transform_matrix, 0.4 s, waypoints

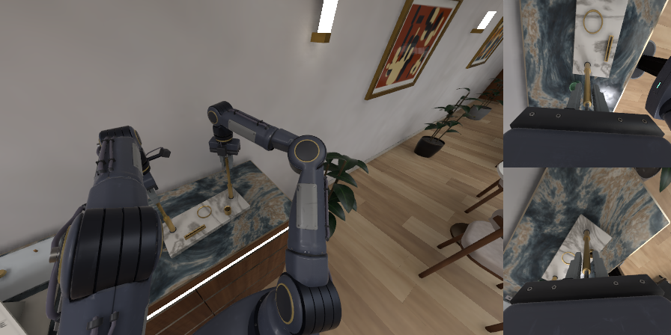R 566 -247 237, 0 0 -100, -69 -73 0, 20. L 536 41 238, 0 0 -100, -99 -15 0, 20. Base. Camera 46 -46 687, 65 -40 -65, -53 -85 0
right matrix: 0.725 -0.688 0.000 0.566 -0.688 -0.725 -0.004 -0.247 0.003 0.002 -1.000 0.237; gripper: 0.020
left matrix: 0.146 -0.989 0.004 0.536 -0.989 -0.146 0.002 0.041 -0.001 -0.004 -1.000 0.238; gripper: 0.020
base: 0.000 0.000 0.000

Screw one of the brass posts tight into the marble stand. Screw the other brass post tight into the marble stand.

right matrix: 0.724 -0.689 0.002 0.565 -0.689 -0.724 -0.004 -0.248 0.004 0.001 -1.000 0.238; gripper: 0.005
left matrix: 0.146 -0.989 0.001 0.535 -0.989 -0.146 0.004 0.041 -0.004 -0.002 -1.000 0.238; gripper: 0.004
